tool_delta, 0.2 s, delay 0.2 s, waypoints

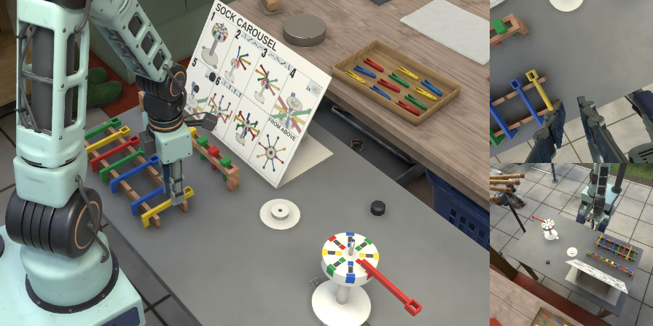R -139 1003 920, 0 100 -1, 47 -1 -88, 24. Base. Camera 1152, 0 71 70, 100 0 0

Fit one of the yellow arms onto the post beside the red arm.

R477461524501500483500 B500500500
